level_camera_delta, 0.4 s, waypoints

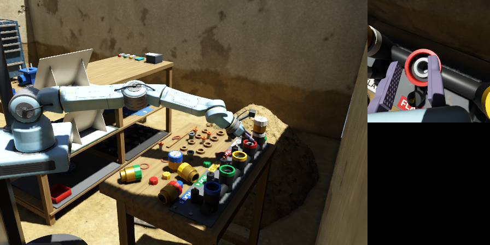R 287 559 1098, 79 61 3, 4 0 -100, 38. Base. Camera 674, 1 41 91, 100 -3 0

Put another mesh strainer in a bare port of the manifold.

R481487556499500507500 B500500500
